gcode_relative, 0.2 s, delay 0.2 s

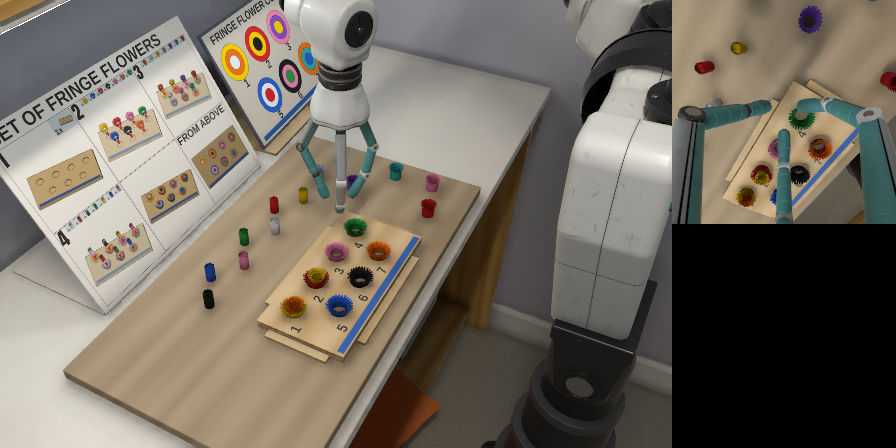R 426 -93 89, 0 1 -100, -100 -5 0, 34, tips 0 -23 199, 21 12 200, -20 12 200. Base. Camera 10 626 756, 38 -65 -66, -86 -51 0

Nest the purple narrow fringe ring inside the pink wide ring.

G91 G1 X8.2 Y-28.3 Z-9.8 A0.0 B-0.2 C-0.5 S33.8
